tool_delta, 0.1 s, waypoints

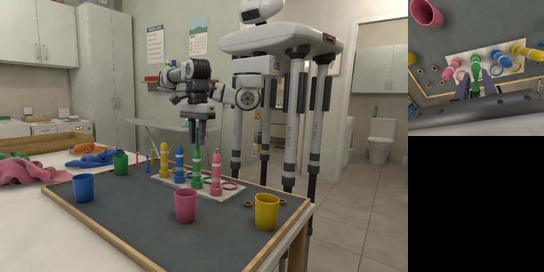R -20 150 757, 0 100 0, -78 -1 62, 27. Base. Camera 333, 0 17 98, 100 -2 0

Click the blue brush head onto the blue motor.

R500500484501500500500 B500500500
